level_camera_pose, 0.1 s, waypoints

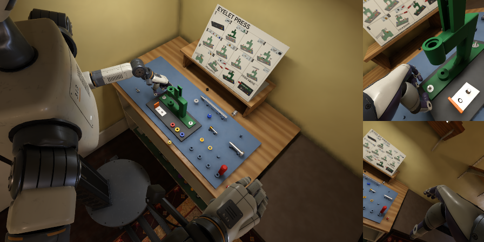R 135 478 84, 27 94 21, 75 -35 56, 96, tips 15 -12 123, 21 106 124, 4 106 125, -13 107 122, -28 104 102. L -60 901 723, 9 98 -18, -90 0 -43, 20, tips 17 -22 106, 17 -71 108, 7 -44 74, -10 -41 65, -21 -39 59. Base. Camera 961, 4 86 52, 100 -5 0
R534619271527594521575465556096t500500500i500500500m500500500r500500500l500500500 L485725431509598482410500457020t500500500i500500500m500500500r500500500l500500500 B500500500

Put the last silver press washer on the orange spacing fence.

R534620271529593521575464556096 L478716452502599489402500478021t500499500i500499500l500500501
